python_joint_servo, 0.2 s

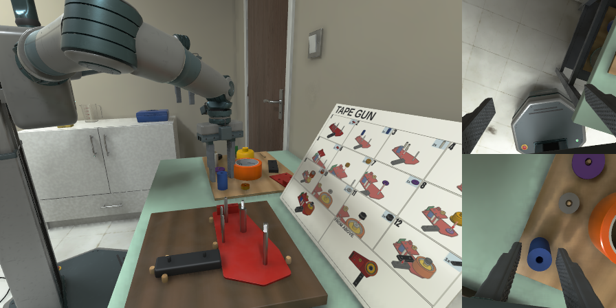R joints 109 85 -126 115 -95 75 -50, 438 -530 52, -1 0 -100, 98 -18 -1, 50. L joints 97 14 -85 92 -83 96 -101, 590 -12 240, 0 0 -100, 0 -100 0, 128. Torso joints 687. Base. Camera 57 -1098 334, 57 77 -30, 80 -60 -3
right.servo_j([1.909, 1.476, -2.192, 1.999, -1.657, 1.302, -0.868])
right.gripper.move(0.050)
left.servo_j([1.700, 0.244, -1.484, 1.610, -1.442, 1.683, -1.763])
left.gripper.move(0.128)
torso.move(0.687)
base.move(0.000, 0.000, 0.000)

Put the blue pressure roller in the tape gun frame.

right.servo_j([1.910, 1.483, -2.190, 2.008, -1.668, 1.298, -0.864])
right.gripper.move(0.027)
